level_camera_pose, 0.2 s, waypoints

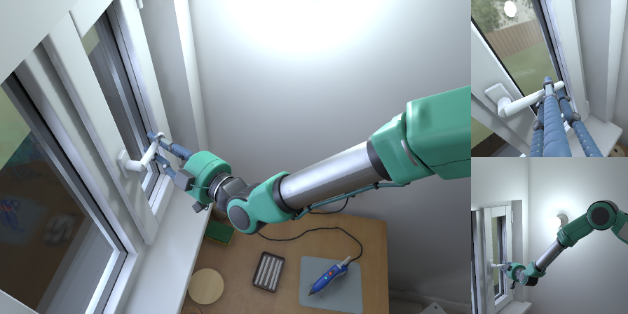R -211 645 556, -76 8 65, 57 -39 72, 28. Camera 1965, -3 78 62, 100 3 0
R447661389424508565557461572028

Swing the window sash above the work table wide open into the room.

R447655389424496565556445562000
